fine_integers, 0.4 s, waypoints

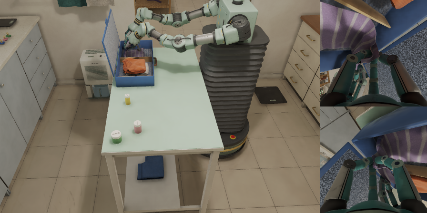R 757 -191 945, 56 23 -80, -54 83 -15, 2, tips 0 -9 145, 10 7 145, -7 1 143. L 757 -96 946, 63 -30 -72, 45 89 1, 0, tips 0 5 148, 9 -8 149, -6 -3 148. Base. Camera 570 1605 1855, -3 -75 -66, -100 4 -1
75715,-19129,94523,-7742,23676,601,243,0,-893,14458,1004,658,14502,-665,91,14321,75664,-9590,94610,5546,23159,-2066,23,0,519,14774,926,-751,14858,-644,-330,14786,0,0,0

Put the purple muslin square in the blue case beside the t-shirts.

72840,-19115,91265,-9331,23892,-145,0,0,-548,14277,397,184,14156,-165,57,14107,72727,-9508,91376,5603,24109,-1935,0,0,-527,14230,-459,240,13978,590,320,14025,-3,1,2
